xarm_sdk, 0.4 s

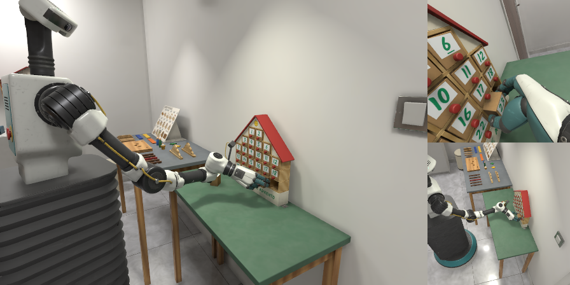R 679 -373 91, 82 -27 -51, -30 -95 1, 40, tips 15 19 124, 23 74 125, 6 74 125, -10 43 56, -22 42 51. Base. Camera -149 -897 506, 69 68 -24, 70 -71 -2
arm.set_servo_cartesian([679.2, -372.5, 90.7, 178.4, -59.5, -16.3])
arm.set_gripper_position(356)
arm.move_thumb(14.9, 18.8, 124.0)
arm.move_index(23.4, 74.0, 125.4)
arm.move_middle(6.4, 73.9, 125.0)
arm.move_ring(-10.2, 42.7, 56.1)
arm.move_little(-22.1, 42.3, 50.6)
base.move(0.0, 0.0, 0.0)

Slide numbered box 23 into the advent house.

arm.set_servo_cartesian([675.6, -371.4, 88.1, 178.4, -59.4, -16.5])
arm.set_gripper_position(418)
arm.move_thumb(14.9, 14.3, 124.3)
arm.move_index(23.3, 78.3, 125.5)
arm.move_middle(6.4, 78.5, 125.4)
arm.move_ring(-10.5, 42.1, 55.7)
arm.move_little(-21.7, 42.3, 50.5)
base.move(0.1, 0.0, 0.0)
